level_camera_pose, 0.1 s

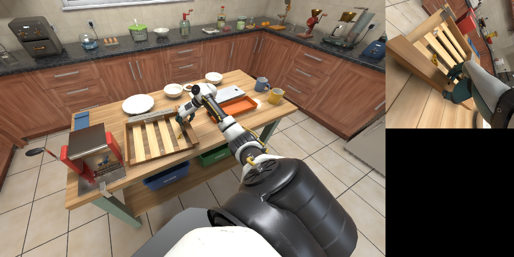R -41 583 582, -9 97 24, -94 0 -35, 31, tips 15 24 124, 23 70 125, 6 70 125, -10 40 64, -21 40 58. Base. Head -41 48. Camera 656, 0 74 67, 100 0 0
R490646395491597524406500465031t500500500i500500500m500500500r500500500l500500500 B500500500 E500500

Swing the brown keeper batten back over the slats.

R490646395491597524406500465016t503532489i498485496m499484494r500500497l500500498 E501500
